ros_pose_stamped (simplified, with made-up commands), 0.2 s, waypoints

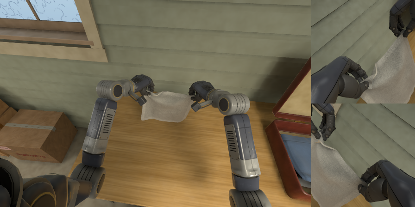R 595 -88 1086, 34 17 -93, 84 39 38, 0, tips 16 44 122, 20 59 126, 4 58 126, -12 51 122, -28 53 109. L 593 117 1090, 34 -18 -93, -82 42 -38, 0, tips 17 -43 123, 22 -59 126, 4 -58 126, -13 -51 122, -27 -53 109. Base. Head 9 49. Camera 112 12 1574, 65 10 -75, 15 -99 0
right_pose: {position: {x: 0.5952, y: -0.0881, z: 1.0861}, orientation: {x: 0.527, y: 0.828, z: 0.164, w: 0.099}}
right_gripper: {position: 0.0000}
right_thumb: {thumb_x: 0.0163, thumb_y: 0.0441, thumb_z: 0.1222}
right_index: {index_x: 0.0197, index_y: 0.0592, index_z: 0.1256}
right_middle: {middle_x: 0.0041, middle_y: 0.0578, middle_z: 0.1258}
right_ring: {ring_x: -0.0123, ring_y: 0.0515, ring_z: 0.1217}
right_little: {little_x: -0.0280, little_y: 0.0535, little_z: 0.1089}
left_pose: {position: {x: 0.5927, y: 0.1168, z: 1.0899}, orientation: {x: -0.512, y: 0.837, z: -0.166, w: 0.099}}
left_gripper: {position: 0.0002}
left_thumb: {thumb_x: 0.0172, thumb_y: -0.0434, thumb_z: 0.1227}
left_index: {index_x: 0.0218, index_y: -0.0594, index_z: 0.1262}
left_middle: {middle_x: 0.0040, middle_y: -0.0578, middle_z: 0.1257}
left_ring: {ring_x: -0.0129, ring_y: -0.0512, ring_z: 0.1216}
left_little: {little_x: -0.0270, little_y: -0.0530, little_z: 0.1094}
base: {forward: 0.0000, left: 0.0000, turn_left: 0.000}
head: {pan: 0.151, tilt: 0.852}

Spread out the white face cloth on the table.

right_pose: {position: {x: 0.5970, y: -0.0887, z: 1.0871}, orientation: {x: 0.527, y: 0.828, z: 0.159, w: 0.102}}
right_gripper: {position: 0.0004}
right_thumb: {thumb_x: 0.0183, thumb_y: 0.0656, thumb_z: 0.1119}
right_index: {index_x: 0.0196, index_y: 0.0413, index_z: 0.1185}
right_middle: {middle_x: 0.0044, middle_y: 0.0496, middle_z: 0.1217}
right_ring: {ring_x: -0.0123, ring_y: 0.0521, ring_z: 0.1217}
right_little: {little_x: -0.0280, little_y: 0.0534, little_z: 0.1090}
left_pose: {position: {x: 0.5932, y: 0.1157, z: 1.0892}, orientation: {x: -0.516, y: 0.835, z: -0.165, w: 0.099}}
left_gripper: {position: 0.0000}
left_thumb: {thumb_x: 0.0187, thumb_y: -0.0666, thumb_z: 0.1113}
left_index: {index_x: 0.0203, index_y: -0.0408, index_z: 0.1189}
left_middle: {middle_x: 0.0042, middle_y: -0.0494, middle_z: 0.1217}
left_ring: {ring_x: -0.0128, ring_y: -0.0508, ring_z: 0.1215}
head: {pan: 0.152, tilt: 0.855}
